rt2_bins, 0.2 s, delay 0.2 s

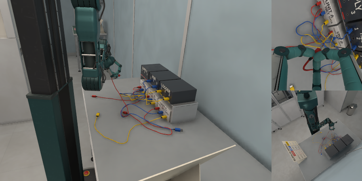R 140 335 175, 54 24 -81, 73 -61 30, 4, tips 0 -14 137, 1 1 131, -14 8 138. Base. Camera 328 -772 596, -6 90 -42, 100 8 3

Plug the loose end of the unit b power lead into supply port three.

0 153 142 123 128 128 128 255 128 130 127 126 127 127 130 126 126 128 128 128
